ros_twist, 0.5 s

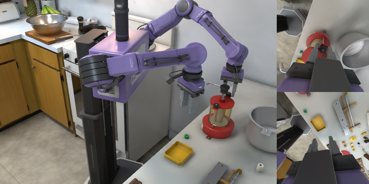R 419 -248 1100, 0 0 -100, 76 -65 0, 41. L 558 78 1005, 0 0 -100, 100 -1 0, 32. Base. Camera 528 -1101 1662, -29 81 -51, 94 34 0

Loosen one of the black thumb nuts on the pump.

right_twist: {linear: {x: 0.000, y: 0.000, z: 0.000}, angular: {x: 0.00, y: 0.00, z: 0.00}}
right_gripper: {position: 0.041}
left_twist: {linear: {x: 0.001, y: 0.002, z: -0.001}, angular: {x: 0.00, y: 0.00, z: -2.21}}
left_gripper: {position: 0.032}
cmd_vel: {linear: {x: 0.000, y: 0.000}, angular: {z: 0.000}}
